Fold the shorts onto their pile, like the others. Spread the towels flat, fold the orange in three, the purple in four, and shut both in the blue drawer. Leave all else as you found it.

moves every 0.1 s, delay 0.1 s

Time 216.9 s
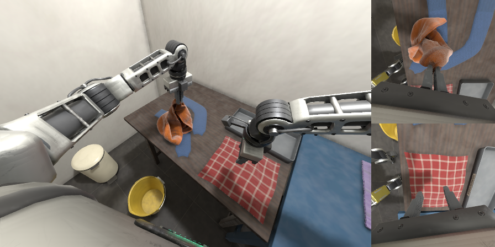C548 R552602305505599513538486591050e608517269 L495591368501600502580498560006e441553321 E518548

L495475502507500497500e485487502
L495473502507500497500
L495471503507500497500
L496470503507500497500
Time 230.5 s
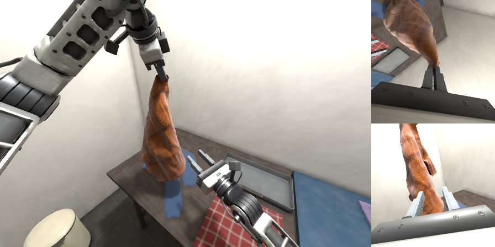C528 R510581341441486580580500560044e583604240 L484515361515578561476443579005e424518310 E512528

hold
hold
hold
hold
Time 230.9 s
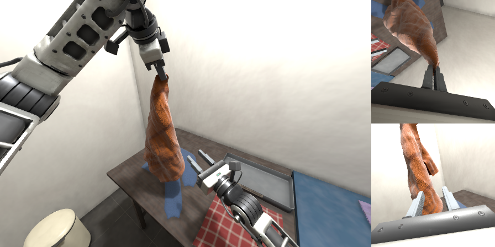C528 R510581341441486580580500560044e583604240 L484515361515578561476443579005e424518310 E512528

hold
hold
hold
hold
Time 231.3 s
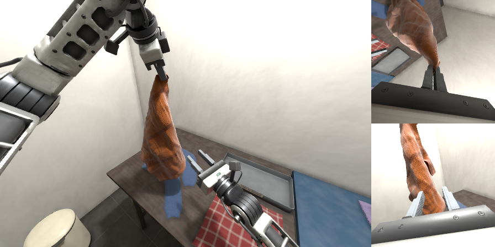C528 R510581341441486580580500560044e583604240 L484515361515578561476443579005e424518310 E512528

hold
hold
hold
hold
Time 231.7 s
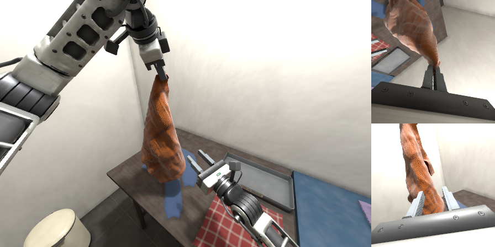C528 R510581341441486580580500560044e583604240 L484515361515578561476443579005e424518310 E512528

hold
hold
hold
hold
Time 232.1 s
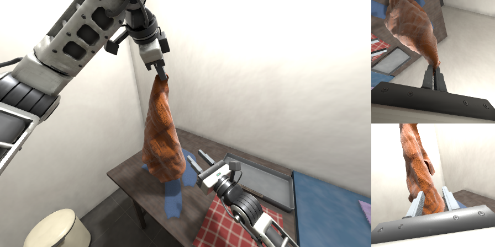C528 R510581341441486580580500560044e583604240 L484515361515578561476443579005e424518310 E512528

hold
R500497499 L500500500500501501500
R501494498500499500500 L500500500500502501500
R501491497e500500499 L500499500500504502500
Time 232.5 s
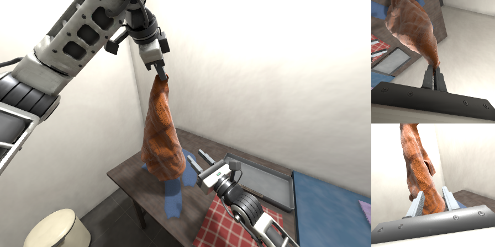C528 R510580341441486579580500560044e584604240 L484515361515578561478443579005e424518310 E512528

R502489496499499500500e498501498 L500499500500505503500
R501486496e496502498 L500500500500506504500
R502483496499499499500e495502499 L500500500501507505500
R501483495 L500500500501508505500
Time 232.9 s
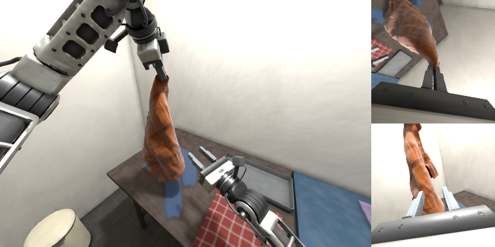C528 R511574339439488579579500561044e582605239 L484515361516579559489442580005e424518310 E512528

R501483495499499499497 L500500500500509505500
R501483497499499499497e493502502 L500500500500508505500
R500483497e493502504 L500500500501508505500
R499484497499500500500 L500500500501508505500e498496498
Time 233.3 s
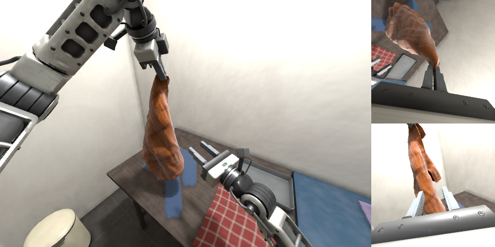C528 R511566337438490578578500562044e580605240 L485515361517580558503441581005e423518310 E512528

R500483498499500499500 L500499500501508505500
R500482498499499499500 L500499499501508505500
R500483498499499499500 L500500500501509505500
R500483499499499499500 L499500500501509505500
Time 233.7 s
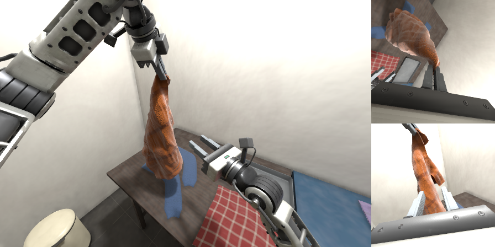C528 R511559336437492578578500563041e578605244 L485515361518580557517440579005e423517309 E512528

R500483499499499499500 L499500500501508505500
R499483499 L500500500501508505500
R499483500499499500500 L501500500500508505500
R499483501499499499500 L501500500500508505500
